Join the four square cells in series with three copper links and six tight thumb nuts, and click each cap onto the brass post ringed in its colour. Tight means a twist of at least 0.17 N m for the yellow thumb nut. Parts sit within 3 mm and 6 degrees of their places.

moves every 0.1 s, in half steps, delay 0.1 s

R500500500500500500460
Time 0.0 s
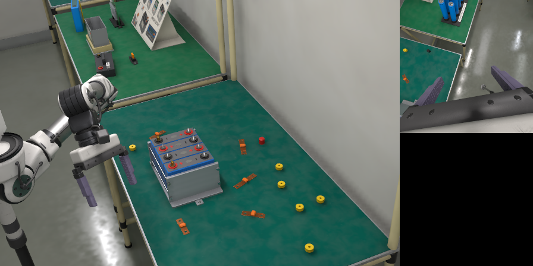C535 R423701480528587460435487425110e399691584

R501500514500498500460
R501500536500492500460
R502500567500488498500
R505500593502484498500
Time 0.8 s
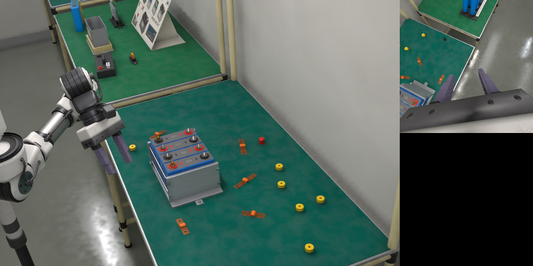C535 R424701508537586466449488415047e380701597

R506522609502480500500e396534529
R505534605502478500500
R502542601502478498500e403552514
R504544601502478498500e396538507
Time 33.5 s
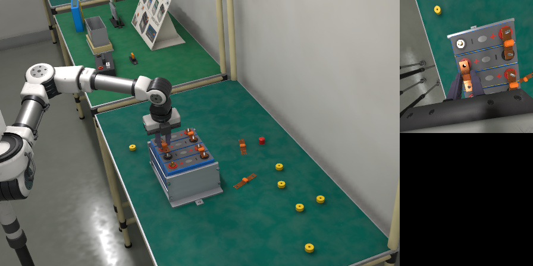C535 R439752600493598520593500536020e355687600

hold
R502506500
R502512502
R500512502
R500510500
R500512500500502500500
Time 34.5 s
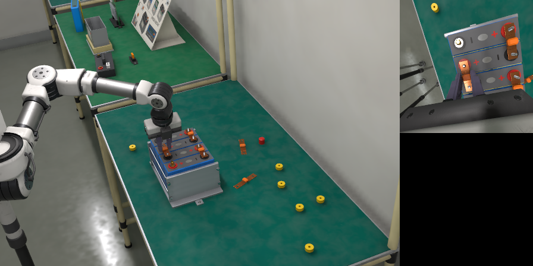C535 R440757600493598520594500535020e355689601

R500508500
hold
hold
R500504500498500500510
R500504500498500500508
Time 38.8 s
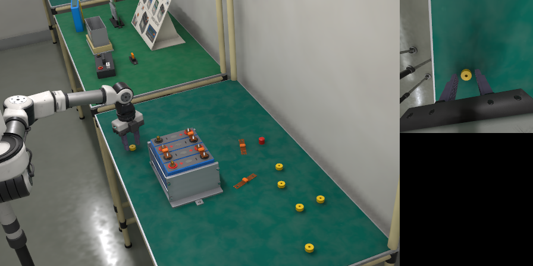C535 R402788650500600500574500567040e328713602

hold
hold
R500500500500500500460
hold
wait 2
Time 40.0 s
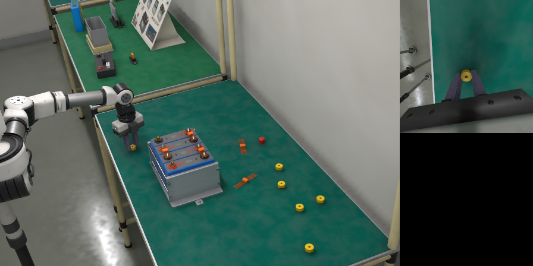C535 R402789650500600500574500567024e328714602

R506456491500510500500
R515436481500520500500
R526422467500528500500
R536416455500532500500
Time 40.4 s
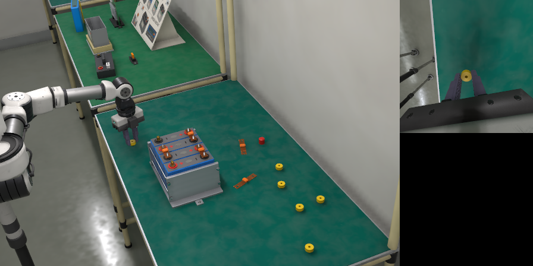C535 R404780648500600500579500561024e327709602

R543414447500534500500
R545416445498534500500e516466499
R545420445498534500500
R547424443498534500500
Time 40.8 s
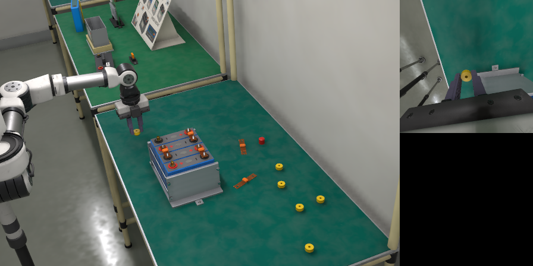C535 R414759636500600500593500537024e331698601

R551438434500534500500
R559456424500536498500
R565478419500536500500
R564494417498532500500
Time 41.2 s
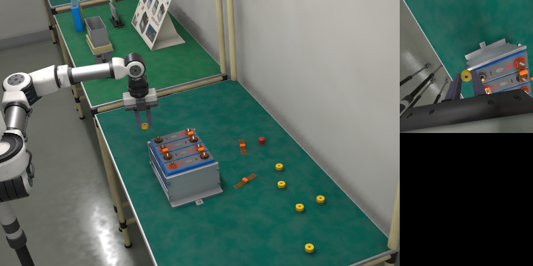C535 R425747621500600500599500511024e339692601

R555506431498528500500
R541512448500524498500
R526514467500518498500
R515512481500512500500
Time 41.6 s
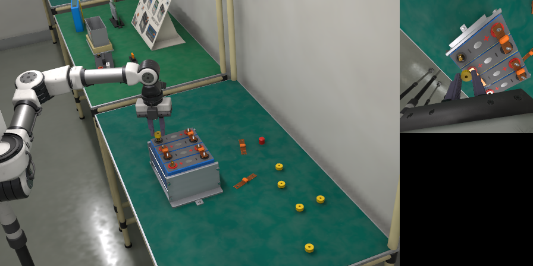C535 R436749607500600500600500491024e346693602

R508510490500506500500
R503506495
hold
R500500500
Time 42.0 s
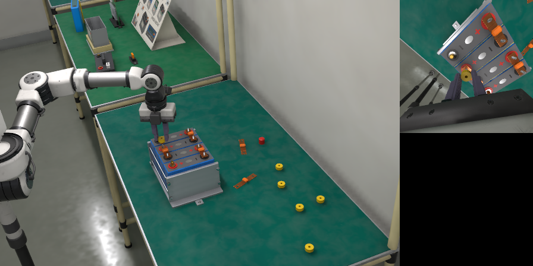C535 R438751605500600500599500487024e347694602

hold
R500500500500502500500
hold
hold
R500506500
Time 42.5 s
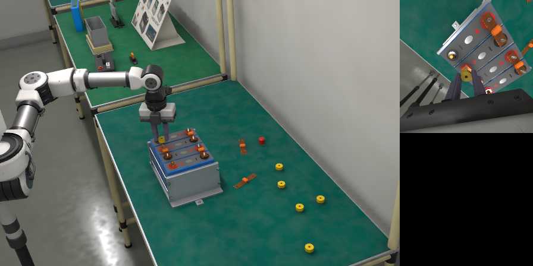C535 R438751605500600500599500486024e347694602

R500512500
R500512500
R500510500
R500510500
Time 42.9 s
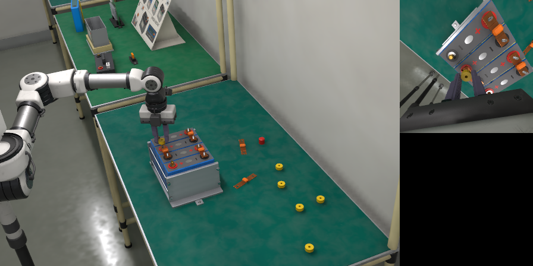C535 R438752605500600500599500486024e347695602

R500510500
R500510500
R500510500
hold
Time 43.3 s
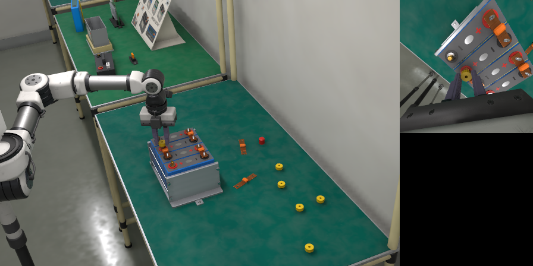C535 R438755605500600500599500486024e347696602

R500508500
hold
hold
R500506500500544500500
R500506500498588500500
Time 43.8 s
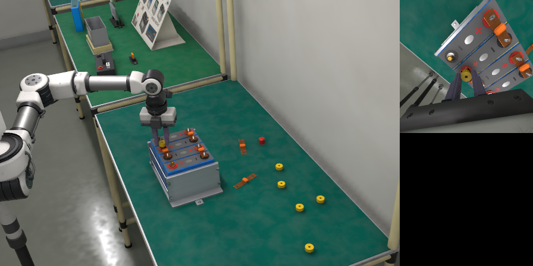C535 R438755605500600500597500474024e347696602

R500506500498604500500
R500506500500606500500
R500506500500608498500
R500506500498608498500
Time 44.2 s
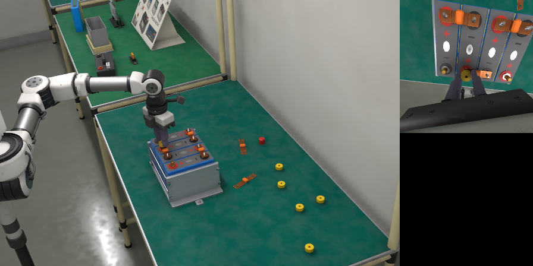C535 R438755605500600500550500414024e347699603

R500506500498608500500e498518502
R500506500500608500500
R500504500498608500500
R500504500498608500500
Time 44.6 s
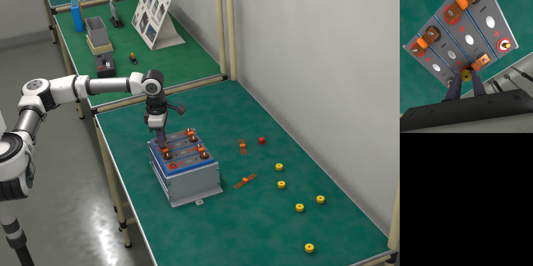C535 R438755605500600500483500401024e347701603

R500504500500608500500
R500504500500608500500
R500504500498608500500
R500504500498608500500
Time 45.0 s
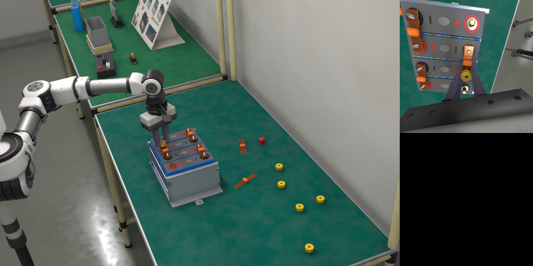C535 R438755605500600500417500444024e348702603

R500504500500606500500
R500502500500606500500e502518502
R500502500500608500500
R500502500498608500500
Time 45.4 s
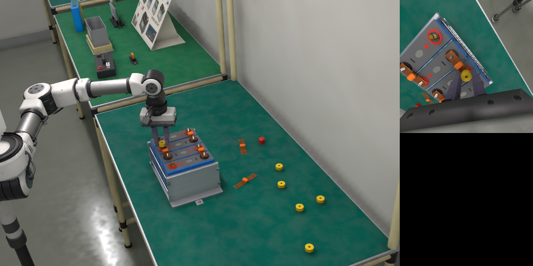C535 R438755605500600500402500519024e348705603

R502502500498608500500
R502502500500608498500
R502502500500608498500
R502502500500600498510
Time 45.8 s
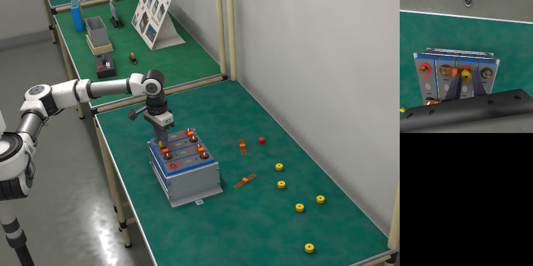C535 R437755605500600500454500589024e348706604

R502502500498562500506
R502502500498522500500
hold
R500500500500492498500
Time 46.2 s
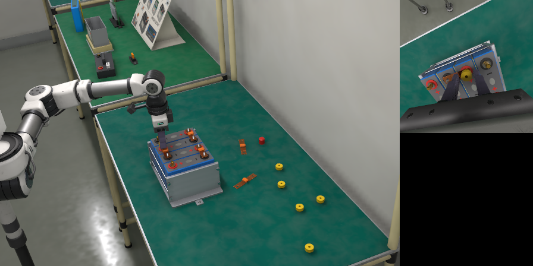C535 R438755605500600500481500598034e348707604

R500498500500454500500
R500500500500414500500
R500500500502394500500
R498500500500390502500
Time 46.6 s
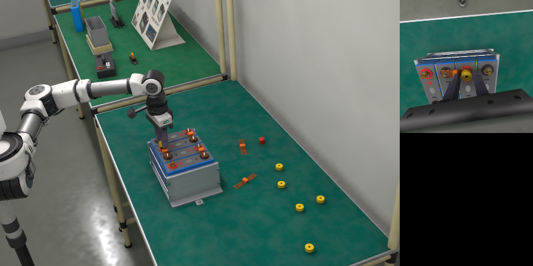C535 R438755605501600500433500574030e348706604

R500500500500390502500
R500500500500390500500e500502500
R500500500500390500500
R500500500500390500500
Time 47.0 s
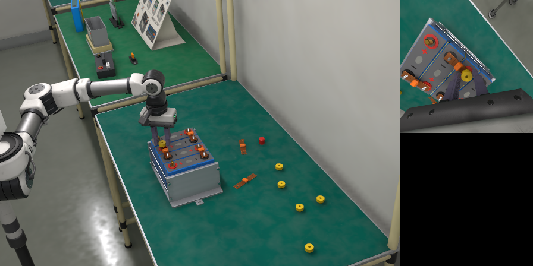C535 R438755605500600500400500501030e348705604

R500500500500390500500
R500500500500390500500
R500500500500390502500
R500500500500390502500
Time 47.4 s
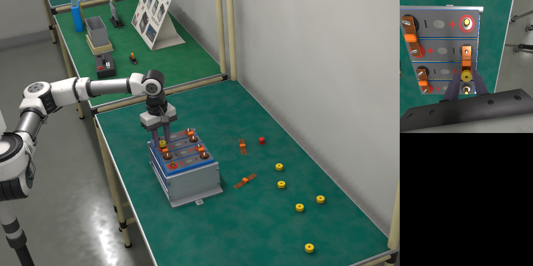C535 R438755605500600500424500435030e348704603

R500500500500390500500
R500500500500390500500
R500500500500390500500
R500500500502390500500
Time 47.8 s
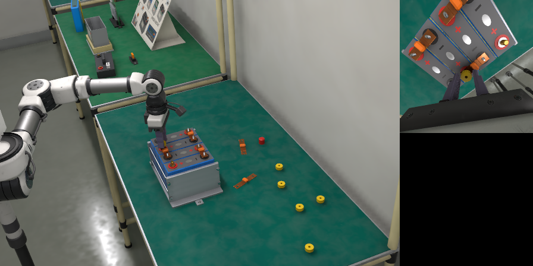C535 R438755605500600500496500400030e348701603

R498500500502390502500e498492498
R500500500500390502500
R500500500500390500500
R500498500500390500500
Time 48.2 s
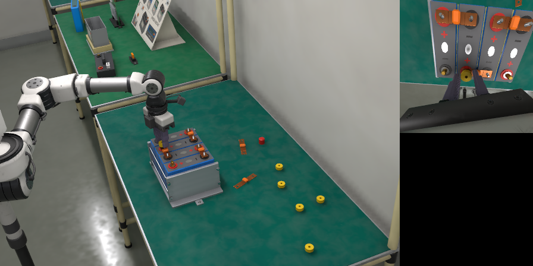C535 R438755605500600500571500429030e348699603

R498500500500390500500
R500500500500390500500
R500500500500390502500e500488498
R500500500500390502500
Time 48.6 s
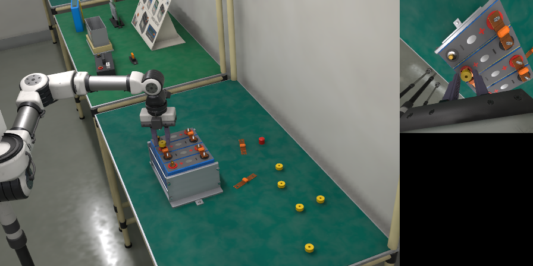C535 R438755605500600500599500514030e347695602

R500500500500392500500
R500500500500392500500
R500500500500390502500
R500500500500396502500e504486497
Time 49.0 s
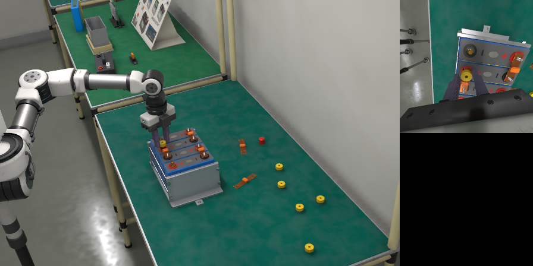C535 R438755605500600500566500575030e347692602

R500500500500436500500
R500500500500478500500
hold
R500500500500500500483
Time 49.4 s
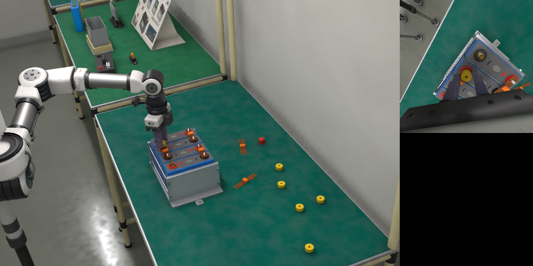C535 R438755605500600500532500595030e348690601

hold
hold
hold
hold
hold
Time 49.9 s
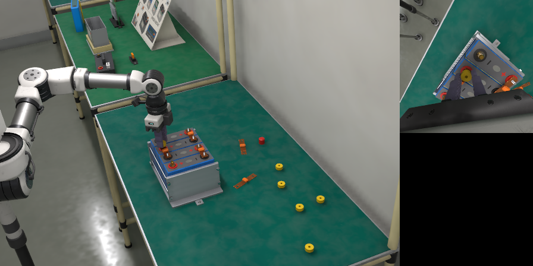C535 R438755605500600500532500595024e348690601

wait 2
R500500500500546500500
R500500500500592500500
R500500500500608500500
R500500500500608498500
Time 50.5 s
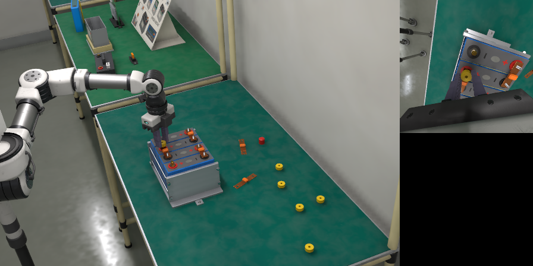C535 R438755605500600500576500565024e348692602

R500500500500610498500
R500500500500610500500
R500500500500610500500
R500500500500610498500e501522504
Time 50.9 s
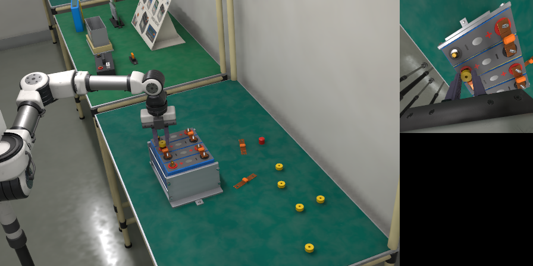C535 R438755605500600500600500499024e348695602

R500500500498610498500
R500500500498610498500
R500500500500610498500
R500500500500610498500
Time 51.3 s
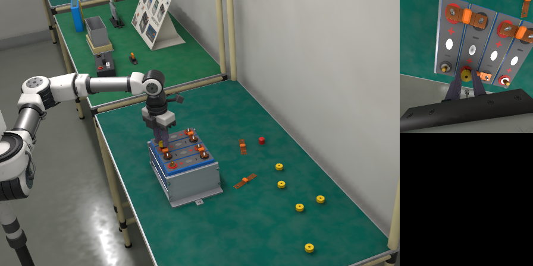C535 R438755605500600500559500420024e348699603

R500500500498608498500
R500500500498608500500
R500500500498610500500
R500500500498610500500
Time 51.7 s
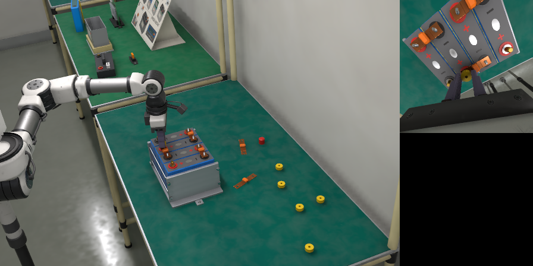C535 R438755605500600500493500400024e348700603

R500498500498610500500
R500498500498610500500e502518502
R500498500498610500500
R500498500498610500500
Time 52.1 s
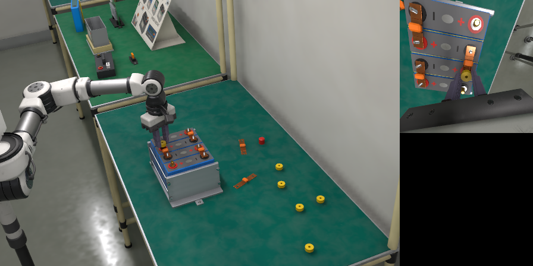C535 R438755605500600501422500438024e348703603

R500498500498610500500
R500498500500610500500
R500498500500610500500
R500498500500610500500
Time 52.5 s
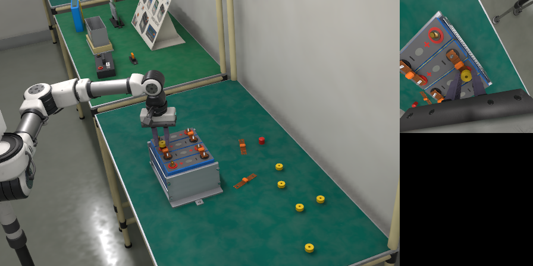C535 R438755605500600500403500525024e348705604

R502498500500610498500
R502498500498610498500
R502498500498610500500
R502498500500602498510
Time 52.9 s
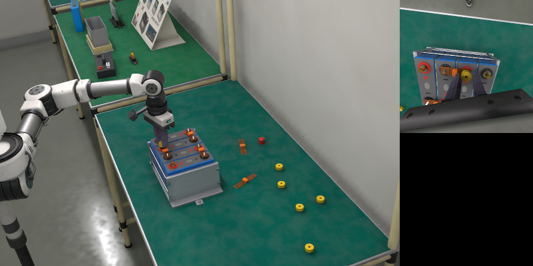C535 R438755605499600500452500588024e348706604

R502498500500564498506
hold
R502498500500504500500
hold
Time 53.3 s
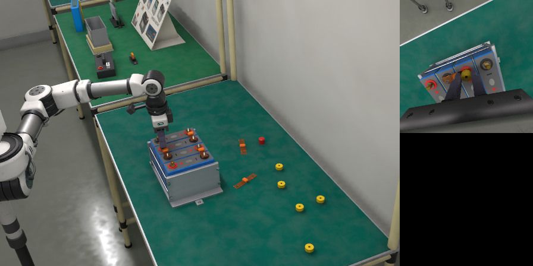C535 R438755605500600500479500598027e348707604

hold
R500500500500492500500
R500500500500454500500
R500500500500412500500
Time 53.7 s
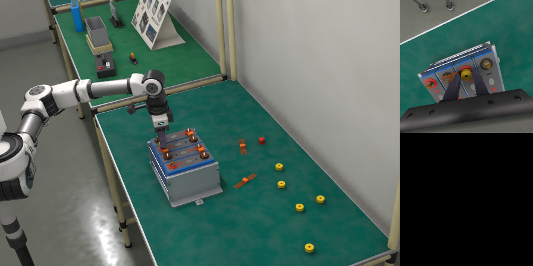C535 R438755605500600500473500596030e348706604

R498500500500394500500e498504500
R498500500500390500500
R500502500500390500500
R500502500500390500500
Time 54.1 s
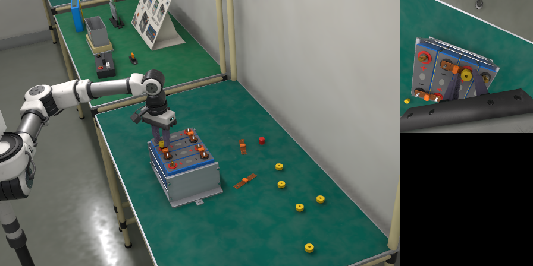C535 R438755605500600500408500540030e348706604

R500500500500390500500
R500498500500390502500
R500500500500390502500
R500500500500390500500
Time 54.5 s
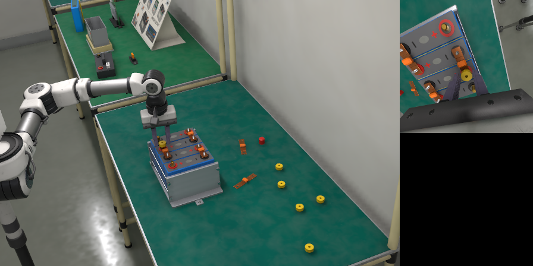C535 R438755605500600500405500470030e348705603

R500500500500390500500
R500500500500390500500
R500500500500390500500
R500500500500390500500
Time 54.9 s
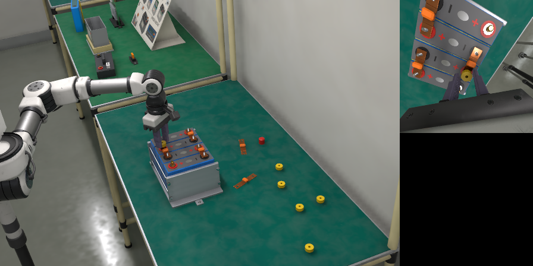C535 R438755605500600500467500406030e348702603

R500500500500390502500
R500500500500390502500e502496500
R500500500502390500500
R500500500502390500500
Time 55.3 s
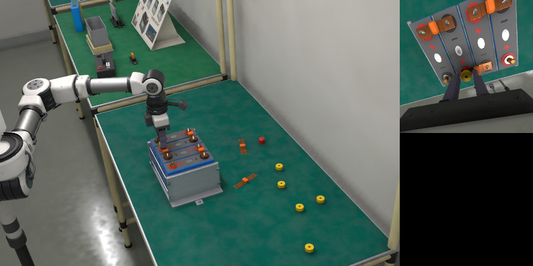C535 R438755605500600500538500407030e348700603

R498498500500392502500
R500500500500392500500
R500500500500390500500
R500500500500390500500
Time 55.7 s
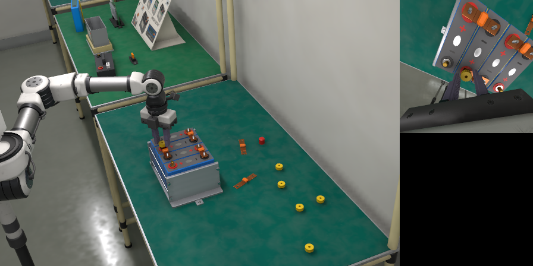C535 R438755605500600500593500464030e347698603

R500500500500390502500
R500500500500390502500
R500500500500390500500e502488498
R500500500500390500500
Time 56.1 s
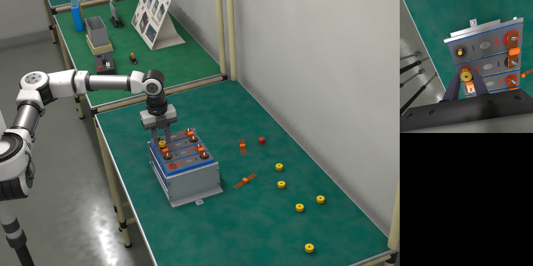C535 R438755605500600500585500553030e347694602

R498500500500390502500
R500500500500398502500
R500500500500436500500
R500498500500476500500
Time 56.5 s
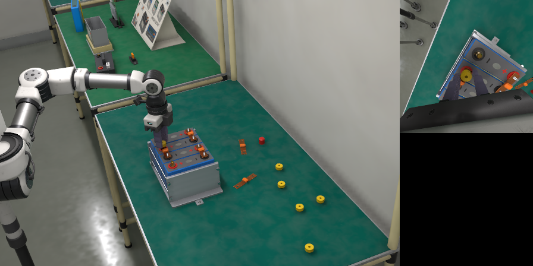C535 R438755605500600500532500595030e348690601

hold
R500500500500500500483
hold
hold
hold
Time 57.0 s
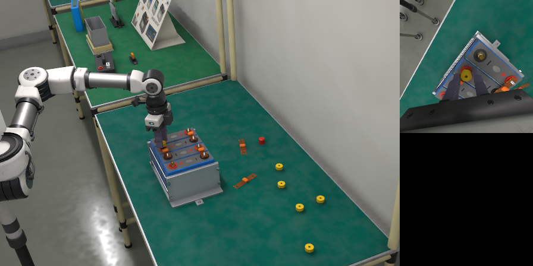C535 R438755605500600500530500595030e348690601

hold
hold
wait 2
R500500500500546500500
R500502500500592500500
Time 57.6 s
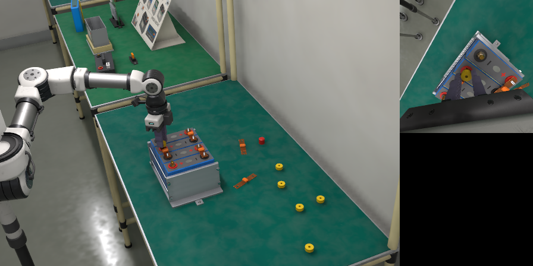C535 R438755605500600500534500594024e348690601

R500502500500610500500e497524505
R500502500500610498500
R500502500500610498500
R500502500500610498500
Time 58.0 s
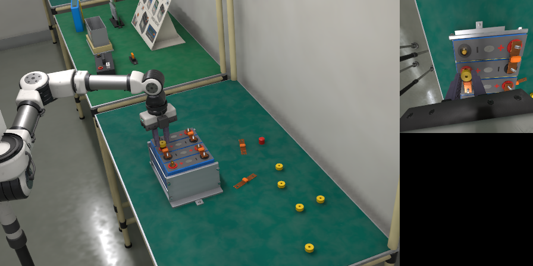C535 R438755605500600500595500531024e347695602

R500502500500610498500
R500502500500610500500
R500502500500610500500
R500502500498610498500
